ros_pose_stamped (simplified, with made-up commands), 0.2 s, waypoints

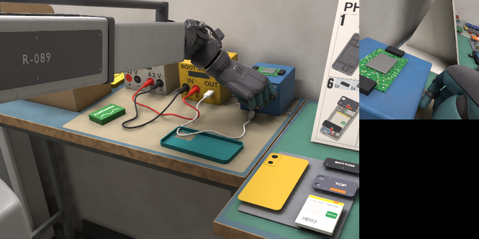R 819 -73 26, 36 -8 -93, -4 -100 7, 2, tips 17 32 104, 18 64 105, 7 35 82, -8 30 73, -18 31 67. Base. Camera -91 -433 505, 75 48 -46, 50 -86 -8
pose: {position: {x: 0.8192, y: -0.0731, z: 0.0257}, orientation: {x: 0.982, y: -0.014, z: 0.183, w: 0.036}}
gripper: {position: 0.0023}
thumb: {thumb_x: 0.0170, thumb_y: 0.0319, thumb_z: 0.1039}
index: {index_x: 0.0180, index_y: 0.0638, index_z: 0.1051}
middle: {middle_x: 0.0068, middle_y: 0.0346, middle_z: 0.0822}
ring: {ring_x: -0.0083, ring_y: 0.0303, ring_z: 0.0728}
little: {little_x: -0.0182, little_y: 0.0309, little_z: 0.0667}
base: {forward: 0.0000, left: 0.0000, turn_left: 0.000}

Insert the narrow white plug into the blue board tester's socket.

pose: {position: {x: 0.8169, y: -0.0730, z: 0.0256}, orientation: {x: 0.983, y: -0.013, z: 0.179, w: 0.031}}
gripper: {position: 0.0029}
thumb: {thumb_x: 0.0169, thumb_y: 0.0322, thumb_z: 0.1039}
index: {index_x: 0.0179, index_y: 0.0631, index_z: 0.1050}
middle: {middle_x: 0.0059, middle_y: 0.0359, middle_z: 0.0845}
ring: {ring_x: -0.0087, ring_y: 0.0313, ring_z: 0.0757}
little: {little_x: -0.0179, little_y: 0.0322, little_z: 0.0703}
